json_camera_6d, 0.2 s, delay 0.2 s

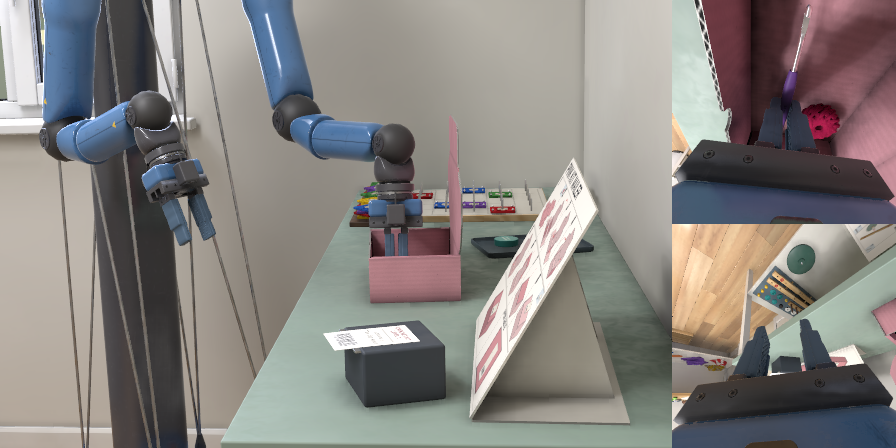R -234 16 1835, 37 92 -15, 70 -17 70, 40. L 110 79 1984, 3 100 -1, 100 -3 -4, 11. Base. Camera 517, -4 -98 -20
{"right": {"position": [-0.234, 0.016, 1.835], "rotation": [-0.613, 0.363, 0.702, 0.697, -0.169, 0.697], "gripper": 0.040}, "left": {"position": [0.110, 0.079, 1.984], "rotation": [0.040, 0.008, 0.999, 0.999, -0.025, -0.040], "gripper": 0.011}, "base": [0.000, 0.000, 0.000]}

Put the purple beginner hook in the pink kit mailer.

{"right": {"position": [-0.234, 0.017, 1.834], "rotation": [-0.613, 0.363, 0.702, 0.697, -0.170, 0.697], "gripper": 0.040}, "left": {"position": [0.110, 0.099, 1.988], "rotation": [0.040, 0.008, 0.999, 0.999, -0.025, -0.040], "gripper": 0.025}, "base": [0.000, 0.000, 0.000]}
